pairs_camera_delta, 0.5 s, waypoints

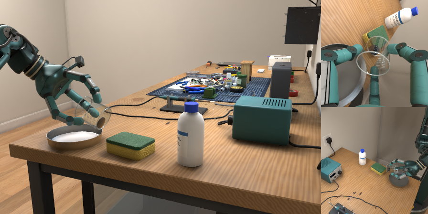R -168 8 715, 78 61 -17, -8 -17 -98, 53, tips 0 -35 152, 31 18 152, -30 17 152. Camera 270, 0 -97 -25

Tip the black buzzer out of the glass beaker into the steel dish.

position x=-1 y=+1 z=+2 rotation rx=-1.0 ry=+0.4 rz=-2.0 grip=-14 thumb thumb_x=+0 thumb_y=+13 thumb_z=-4 index index_x=-15 index_y=-11 index_z=-6 middle middle_x=+15 middle_y=-9 middle_z=-6
